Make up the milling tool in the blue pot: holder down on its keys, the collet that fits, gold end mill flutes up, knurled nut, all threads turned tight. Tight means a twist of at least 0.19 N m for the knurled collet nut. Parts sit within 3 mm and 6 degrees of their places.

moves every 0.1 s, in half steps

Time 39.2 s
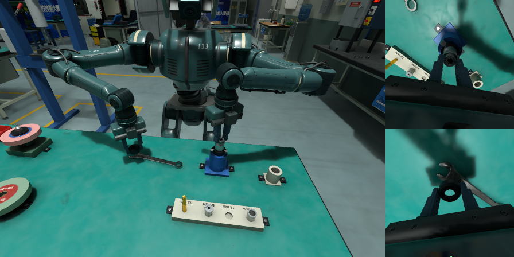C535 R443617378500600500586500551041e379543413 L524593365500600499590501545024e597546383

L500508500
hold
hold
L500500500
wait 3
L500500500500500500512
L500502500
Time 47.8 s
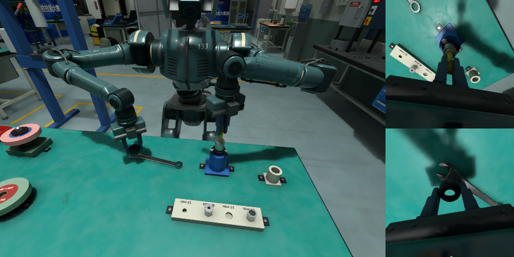C535 R443617378500600500586500551041e379543413 L524586365500600500590500545011e596544382

L500510500
L500510500
L500510500
L500510500
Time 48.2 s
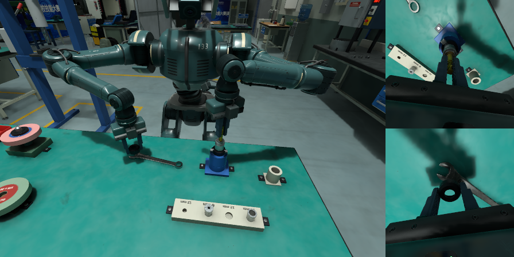C535 R443617378500600500586500551041e379543413 L524588365500600500590500545011e596545383

L500510500
L500510500
L500510500
L500508500
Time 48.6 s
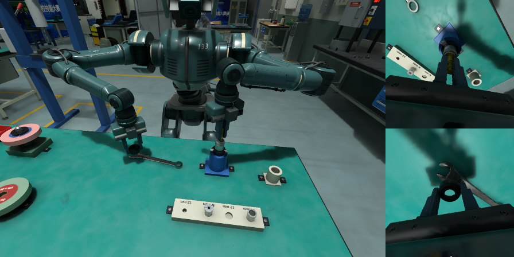C535 R443617378500600500586500551041e379543413 L524590365500600500590500545011e597546383

L500506500
hold
L500502500
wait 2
R504486500500498500500 L500502500500500500533
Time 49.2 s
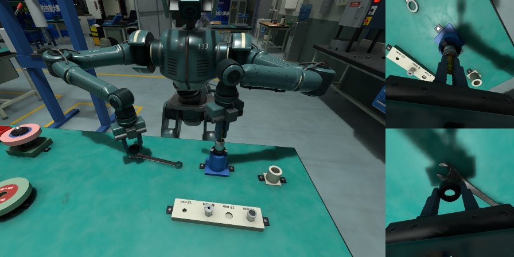C535 R443617378500600500586500551041e379543413 L524590365500600500590500545011e597546383

R510468500500496500500
R518440498500496500500 L500500500
R528418498500494500500 L500496500e500490500
R538406495500494500500 L500482500
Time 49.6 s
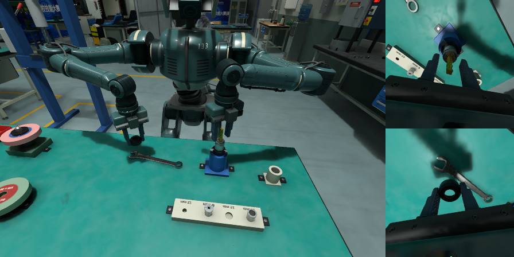C535 R447603377501600500584500554041e381538412 L524590365500600500590500545044e597546383

R548406495500494500500 L502466500
R562414493500494500500 L508438500
R574424491500494500500 L520418500
R586438489500494500500 L552428497e536452530
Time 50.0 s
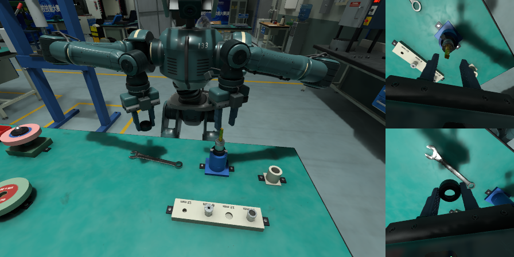C535 R458588376500600500582500557041e389529404 L526579365500600500590500545044e597540383

R594450487500494500500e579464451 L586456493e563464551
R600464487500494500500e587470451 L606478491
R604472487500494500500e589476455 L610492493
R604480487500494498500e593486459 L610500493
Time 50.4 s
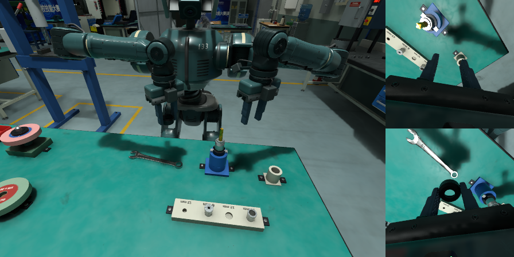C535 R478580373500600500579500561041e407523394 L546573364500600500590500545044e611536396

R606482487500494498500e598488465 L612502491
R606484487e600488473 L612500491
R606488487500496500500 L612500491
R606492487500494498500 L610500493
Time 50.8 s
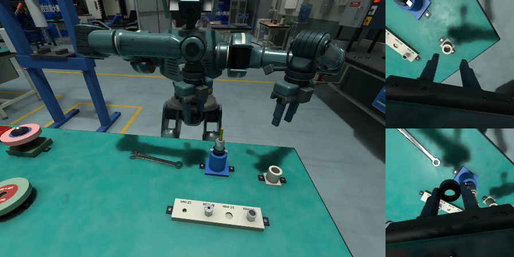C535 R503576369500600500577500564041e428521388 L572573361499600500590500545044e622539411

R604496487500492498500 L610500493
R594502487 L600500493
R578504489500494500500 L584500493
R554504491 L558500495
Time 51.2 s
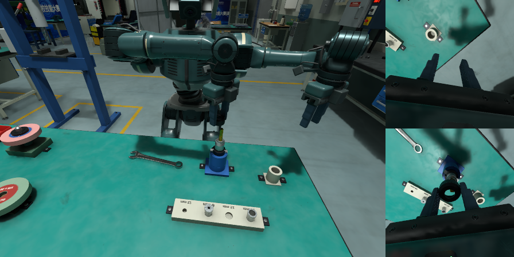C535 R521576367500600501574500567041e448522387 L591573360499600500590500545044e627541421

R532502496498496498500 L536500498
R514502498 L516498498
R504500498500498500500
R500500498
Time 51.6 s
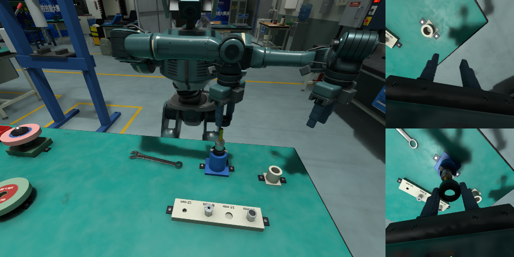C535 R524576366500600500573500568041e452523387 L594573360500600500589500545044e628541423

R500500500500500500500
hold
hold
R492504492
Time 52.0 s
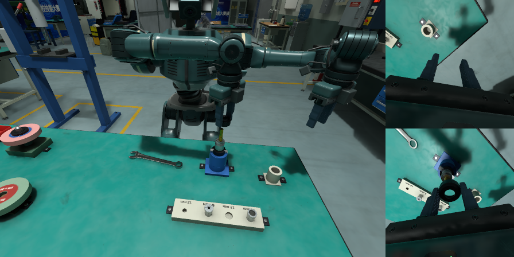C535 R524577366500600500573500568041e452523387 L594573360500600500589500545044e627541423

R488510486
R492520488
R498528496
R500538500
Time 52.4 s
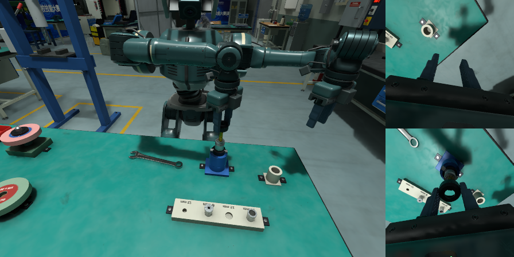C535 R523581364500600500573500568041e451525386 L594573360500600500590500545044e627541423

R500544500
R500542500
R500536500
R500530502
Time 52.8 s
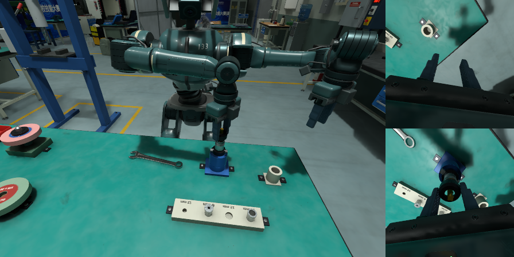C535 R523589364500600500573500568041e451530385 L594573360500600500590500545044e627541423

R500526500
R502520500
R500516500
R500512500
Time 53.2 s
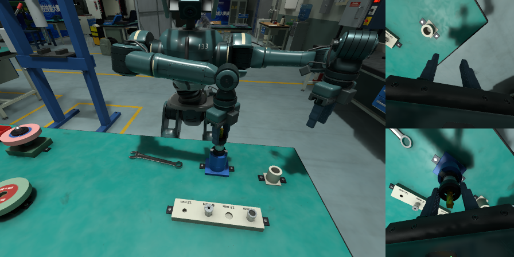C535 R523594364500600500573500568041e451532385 L594573360500600500590500545044e627541423

R500508500
hold
R500500498500500498500
hold
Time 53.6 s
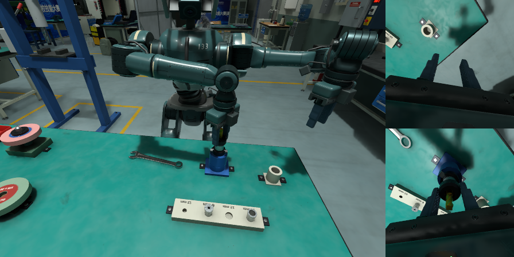C535 R523595365501600500573500568041e451533385 L594573360500600500590500545044e627541423

hold
R500500500500550500500
R500500500500600500500
R502500500500624500500e504480504
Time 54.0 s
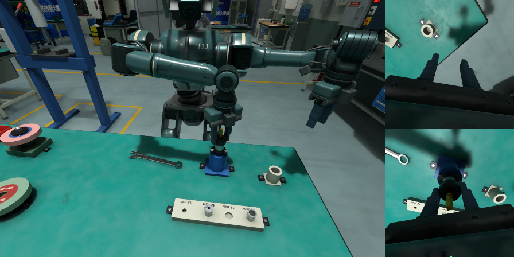C535 R523595365500600500595500530041e451532385 L594573360500600500589500545044e627541423

R502500498500624498500
R502500498500624498500
R502500498500626498500
R502500498500626498500
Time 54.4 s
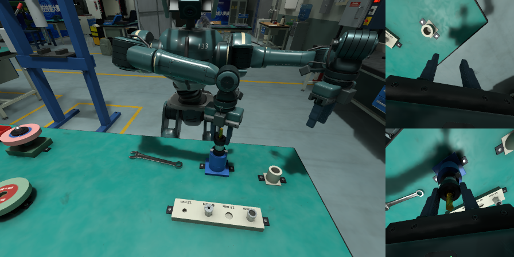C535 R523595364499600499583500445041e453528386 L594572360500600500590500545044e627541423

R502500498500626498500
R502500498500626498500e506480506
R502500498500626498500
R502500498500624498500
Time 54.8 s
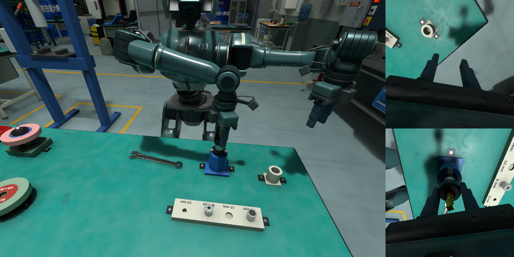C535 R523595364499600500520500402041e454525387 L594573360500600500589500545044e627541423

R502500498500624498500
R500500498500626500500
R500500498500626500500
R500502498500626500500e510474510
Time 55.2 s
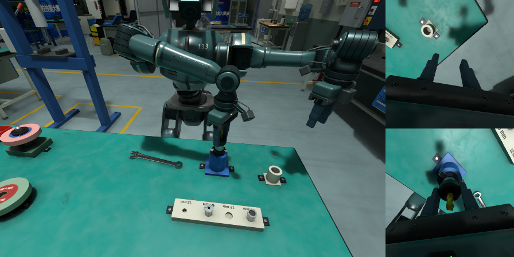C535 R523595364499600500428499430041e455522388 L594572360500600500589500545044e627541423

R500502498500626500500
R500502498500624500500
R500502498500624500500
R500502498500626500500
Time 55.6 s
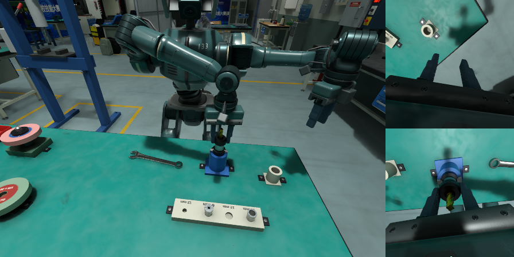C535 R523595364499600501400499501041e457516390 L594572360500600500590500545044e627541423

R500502500500626500500
R500502500500626498500e502490504
R500502500500624498500
R500502500502624498500
